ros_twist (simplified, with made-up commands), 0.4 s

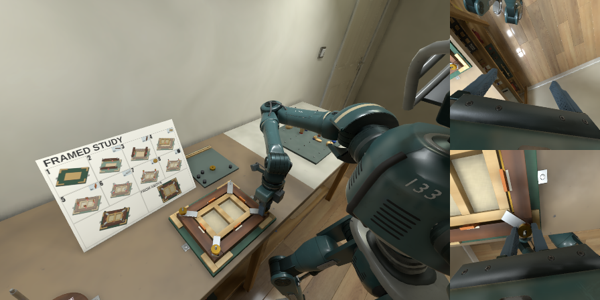R 292 -167 859, 1 0 -100, -71 -71 0, 27. L 348 290 1056, 0 0 -100, 0 100 0, 110. Base. Camera 482 296 1432, -6 -82 -57, -100 3 6

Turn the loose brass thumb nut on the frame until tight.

right_twist: {linear: {x: 0.000, y: 0.000, z: 0.000}, angular: {x: 0.00, y: 0.00, z: 0.00}}
right_gripper: {position: 0.042}
left_twist: {linear: {x: 0.000, y: 0.000, z: 0.000}, angular: {x: 0.00, y: 0.00, z: 0.00}}
left_gripper: {position: 0.110}
cmd_vel: {linear: {x: 0.000, y: 0.000}, angular: {z: 0.000}}
